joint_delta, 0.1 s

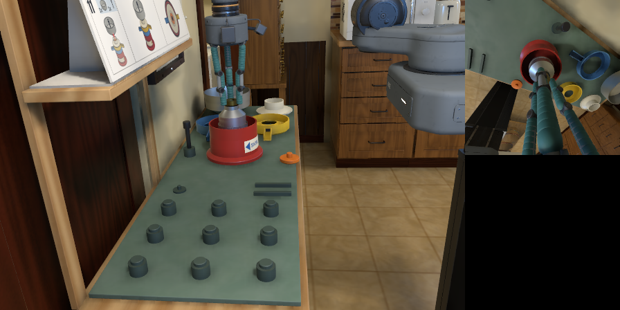R joints 41 -42 25 109 -15 54 -84, 523 -100 164, 0 -1 -100, 94 -33 0, 30. Torso joints 831. Camera 374 932 434, 14 -92 -38, -99 -12 -6

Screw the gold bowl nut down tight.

R489518497505501500757496
